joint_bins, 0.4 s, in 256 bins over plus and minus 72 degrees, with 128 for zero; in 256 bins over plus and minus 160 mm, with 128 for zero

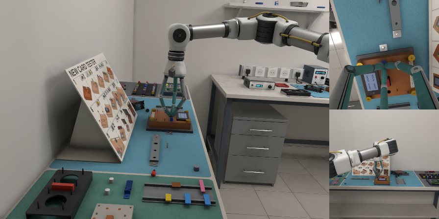R joints 114 52 -117 74 -76 82 -132, 625 -341 68, 0 0 -100, 87 -49 0, 1, tips 0 -7 200, 6 4 200, -6 3 200. Torso joints 293. Base. Camera 486 633 398, 16 -94 -31, -98 -19 6

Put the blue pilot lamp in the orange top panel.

126 128 128 128 127 126 128 0 128 132 127 123 125 126 132 126 126 128 128 128 128
